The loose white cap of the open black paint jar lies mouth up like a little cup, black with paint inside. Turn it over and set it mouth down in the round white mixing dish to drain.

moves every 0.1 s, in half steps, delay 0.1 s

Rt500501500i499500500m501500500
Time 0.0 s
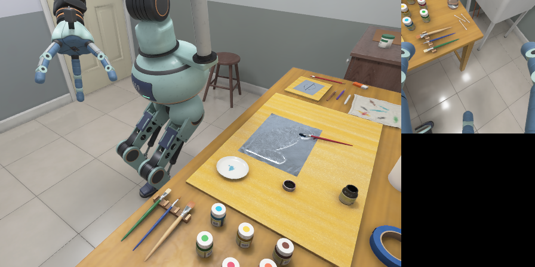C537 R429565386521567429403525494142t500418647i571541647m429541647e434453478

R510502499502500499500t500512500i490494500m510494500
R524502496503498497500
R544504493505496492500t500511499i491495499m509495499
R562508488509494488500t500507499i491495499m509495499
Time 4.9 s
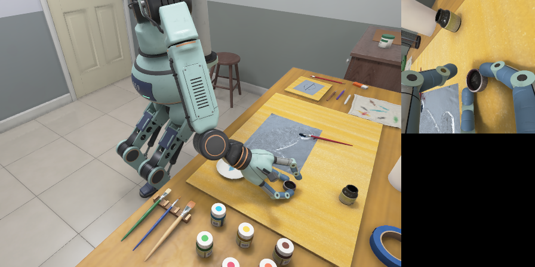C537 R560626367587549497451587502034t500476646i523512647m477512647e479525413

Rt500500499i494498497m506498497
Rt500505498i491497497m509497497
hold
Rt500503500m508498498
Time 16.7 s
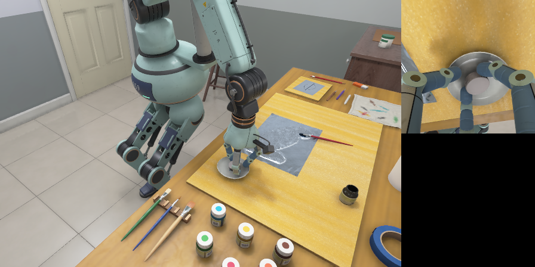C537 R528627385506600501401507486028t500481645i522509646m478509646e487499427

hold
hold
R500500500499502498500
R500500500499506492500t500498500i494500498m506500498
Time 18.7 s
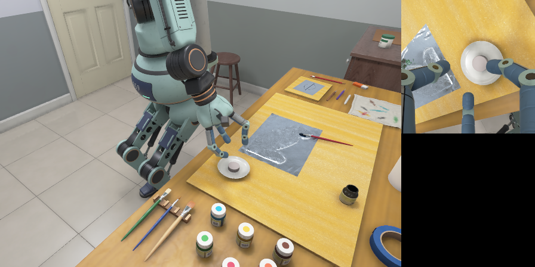C537 R520607386549587490415550518056t500464646i531518647m469518647e465481432

R479464506500500500500
R488482502
R496494499
hold
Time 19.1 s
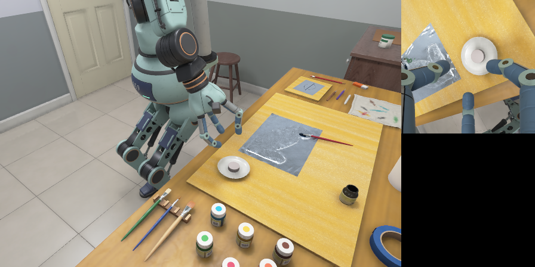C537 R516601387549587489415550518056t500464646i531518647m469518647e461475437

hold
hold
hold
hold
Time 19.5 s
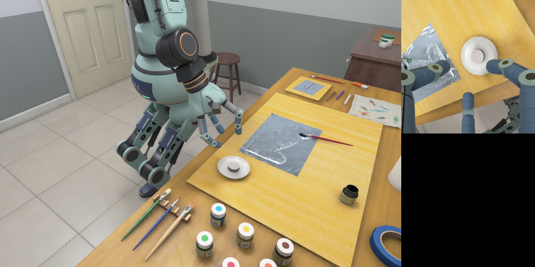C537 R516601387549587490415550518056t500464646i531518647m469518647e461475437

hold
hold
hold
hold
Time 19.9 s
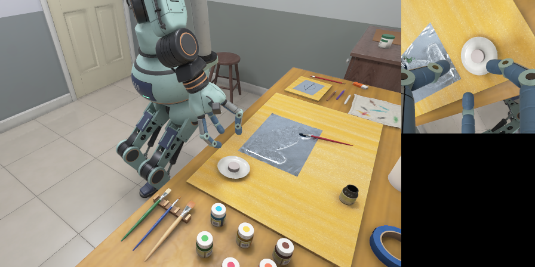C537 R516601387549587490415550518056t500464646i531518647m469518647e461476437

done
